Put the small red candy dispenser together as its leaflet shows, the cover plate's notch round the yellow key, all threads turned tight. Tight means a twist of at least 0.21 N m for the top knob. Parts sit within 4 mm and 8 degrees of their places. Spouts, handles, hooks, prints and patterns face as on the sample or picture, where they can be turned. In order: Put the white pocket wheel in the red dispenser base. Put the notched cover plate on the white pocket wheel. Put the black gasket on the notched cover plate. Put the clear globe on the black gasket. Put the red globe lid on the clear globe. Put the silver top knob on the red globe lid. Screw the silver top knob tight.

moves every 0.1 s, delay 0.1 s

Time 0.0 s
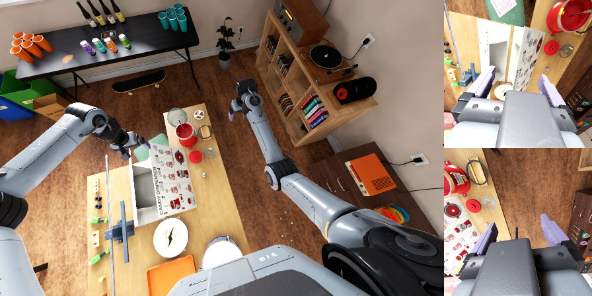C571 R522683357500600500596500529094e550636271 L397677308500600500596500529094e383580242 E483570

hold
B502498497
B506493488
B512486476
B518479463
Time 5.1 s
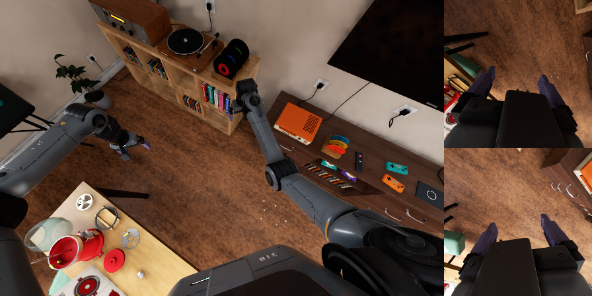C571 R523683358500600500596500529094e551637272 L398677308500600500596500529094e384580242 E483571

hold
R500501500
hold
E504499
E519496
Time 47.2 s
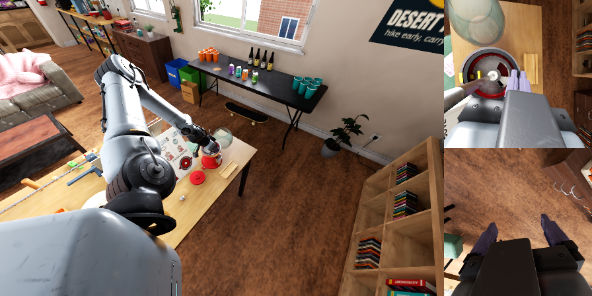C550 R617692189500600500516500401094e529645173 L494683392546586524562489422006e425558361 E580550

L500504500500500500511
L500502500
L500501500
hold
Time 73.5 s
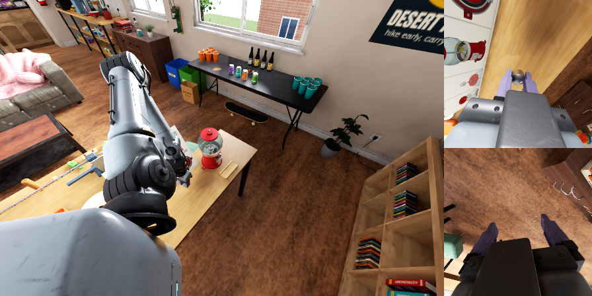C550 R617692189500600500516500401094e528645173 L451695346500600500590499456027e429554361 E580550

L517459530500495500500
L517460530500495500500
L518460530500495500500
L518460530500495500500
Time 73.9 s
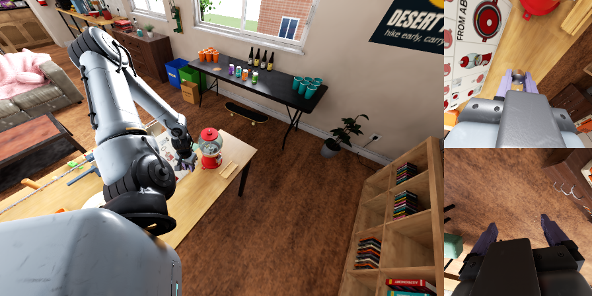C550 R617692189500600500516500401094e528645173 L459677359500600500593500463027e424540354 E580550

L517460530500495500500
L517460530500495500500
L517460530500495500500
L517460531500495500500
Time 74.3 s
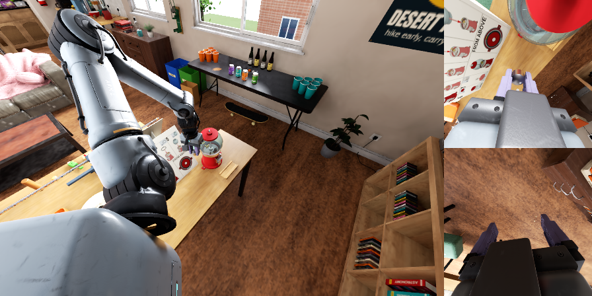C550 R617692189500600500516500401094e528645173 L467659372500600500596500471027e423532348 E580550

L518461532500495500500
L520468534500495500500
L521478536500495500500
L520489535500496500500
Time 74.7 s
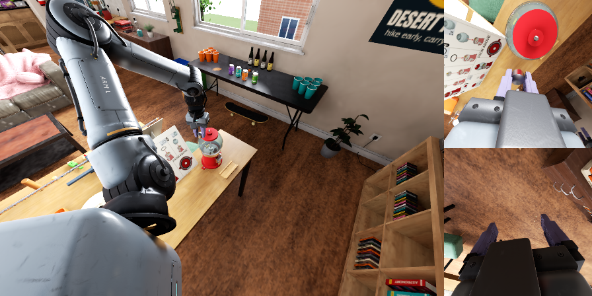C550 R617692189500600500516500401094e529645173 L475642386500600500598500478027e426529348 E580550

L518497530501497500500
L513501522
L508502515500499500500
L503501508
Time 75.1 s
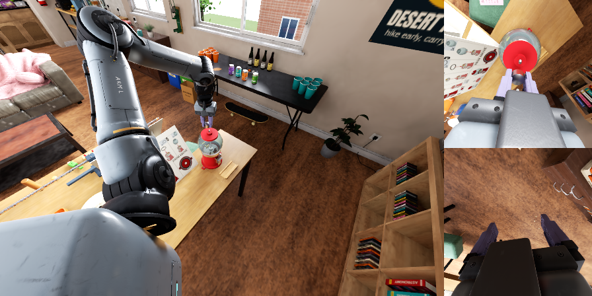C550 R617692189500600500516500401094e528645173 L483639399500600500599500483027e434533354 E580550

hold
L500500500
hold
L500501500
L500508500
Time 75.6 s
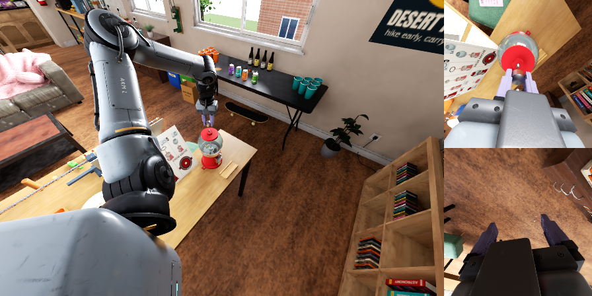C550 R617692189500600500516500401094e529645173 L484640401500600500599500483027e435534355 E580550

L500515500
L500518500
L500517500
L500513500
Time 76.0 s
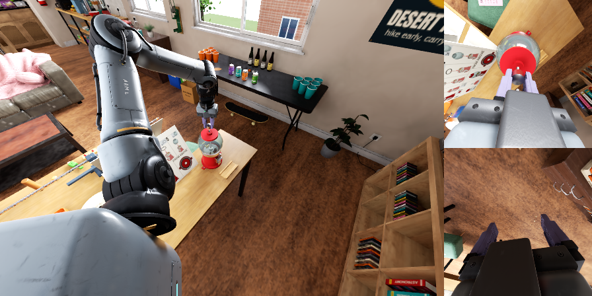C550 R617692189500600500516500401094e528645173 L484645401500600499599500483027e436537357 E580550

L500509500
L500506500
L500506500
hold
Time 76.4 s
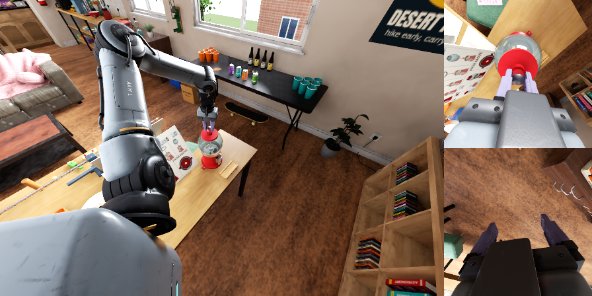C550 R617692189500600500516500401094e528645173 L484650401500600500599500483027e436539358 E580550

L500501500
hold
hold
L500501500500523500500
L500501500500546500500
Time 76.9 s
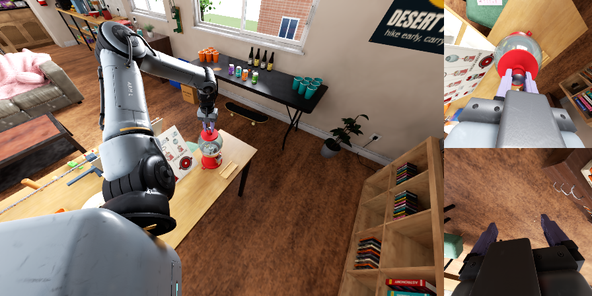C550 R617692189500600500516500401094e528645173 L484650401500600500598500479027e436540358 E580550

L500501500500554500500
L500501500500555500500e514487496
L500501500500555500500
L500501500500556500500
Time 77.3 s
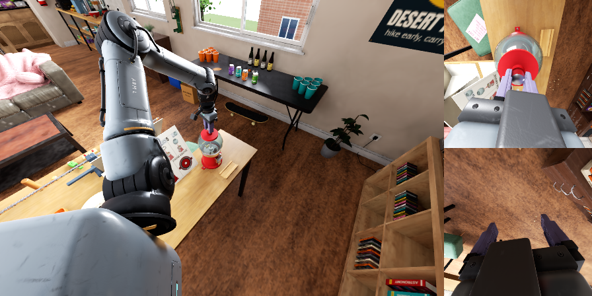C550 R617692189500600500516500401094e529645173 L484650401500600500552500415027e441535357 E580550

L500501500500555499500
L500501500500555499500e517488496
L500501500500555500500
L500501500501555500500
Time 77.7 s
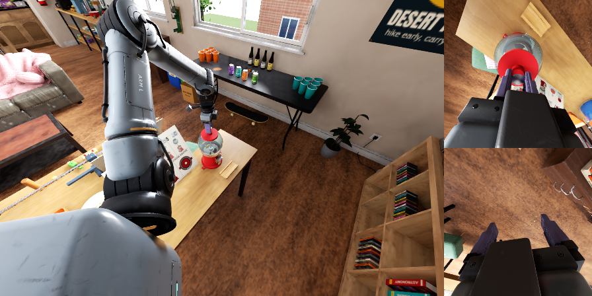C550 R617692189500600500516500401094e529645173 L484650401501600499471500404027e447530355 E580550

L500501500501555500500
L500501500500554500500
L500501500500555500500e522492495
L500501500501555500500
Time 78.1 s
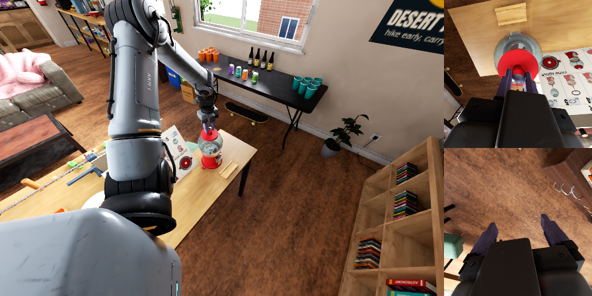C550 R617692189500600500516500401094e529645173 L484650401500600499410500457027e455526353 E580550

L500501501501555500500
L500501501500554500500
L500501500500554499500e523496496
L500501500500555499500
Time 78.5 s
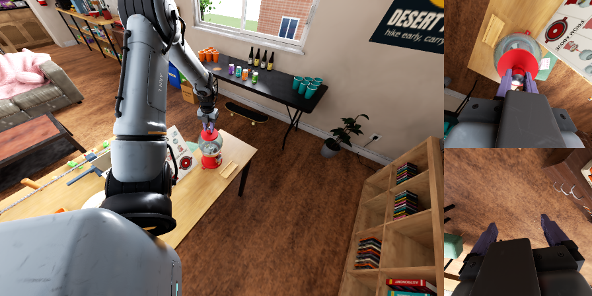C550 R617691189500600500516500401094e529645173 L484650401500600499407500537027e464523351 E580550

L500500500500555500500
L500500500500555500500
L500500501500555500500
L500500501500555500500
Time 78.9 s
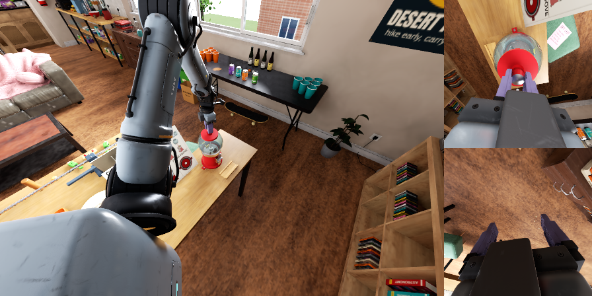C550 R617692189500600500516500401094e529645173 L484650401500600499466501594027e474522349 E580550

L500500500500555499500
L500500500500554499500e510502498
L500500500500554500500e503501500
L500500500500555500500e501500500
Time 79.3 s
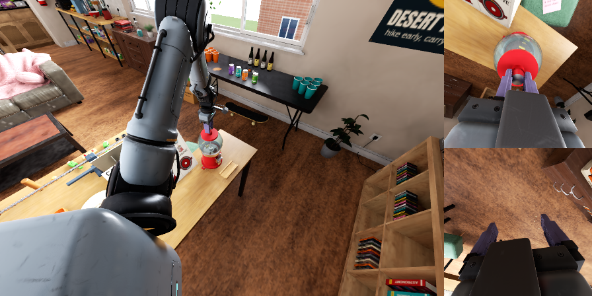C550 R617692189500600500516500401094e528645173 L484650401500600499546500589027e481523348 E580550

L500500500500555500500e505501499
L500500500500554500500
L500500500500555499500
L500500500501553499510
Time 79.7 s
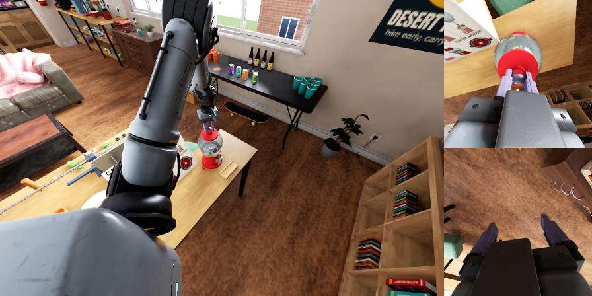C550 R617692189500600500516500401094e529645173 L484650401500600499597500526027e484524347 E580550

L500501500501538500500
L500501500500522500500
L500500500500511500500
hold
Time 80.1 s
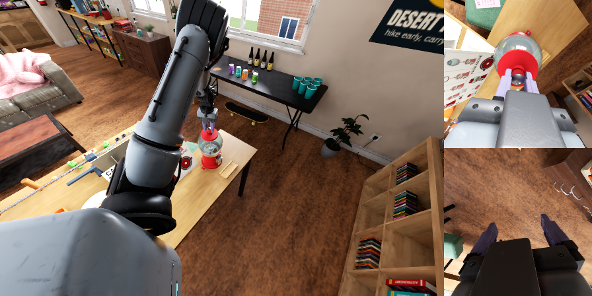C550 R617692189500600500516500401094e529645173 L484651401500600500597499476036e491526346 E580550

hold
hold
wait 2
L500501500500478500500
L500501500500456500500
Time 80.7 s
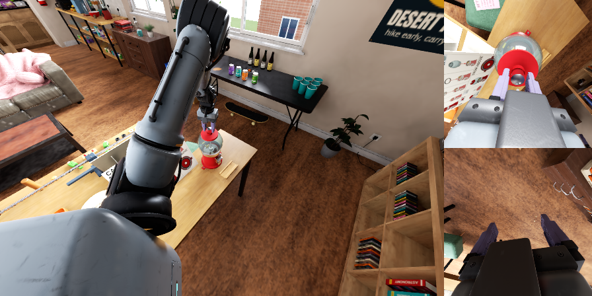C550 R617692189500600500516500401094e529645173 L484651401500600500597500475037e491526346 E580550

L500500500500449500500
L500499500500449500500
L500500500499448500500e482496504
L500500500499448500500
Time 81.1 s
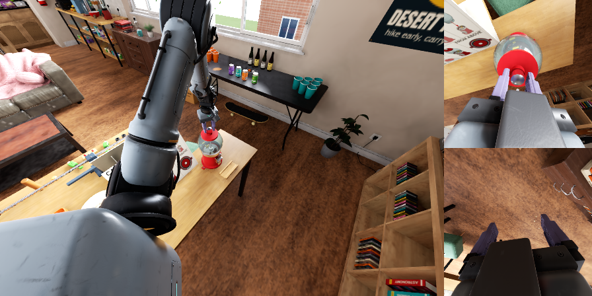C550 R617692189500600500516500401094e529645173 L484651401500600500590500544037e482523348 E580550

L500500500500448500500
L500500500500448500500
L500500500500449500500
L500500500500449501500
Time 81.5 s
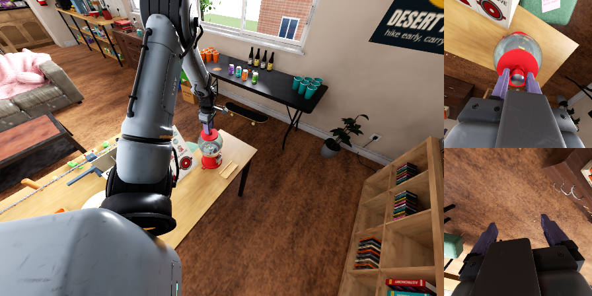C550 R617692189500600500516500401094e528645173 L484651401501600499531500595037e473522350 E580550

L500500500500448501500
L500500500500448500500
L500500500500449500500e482504503
L500500500500449500500
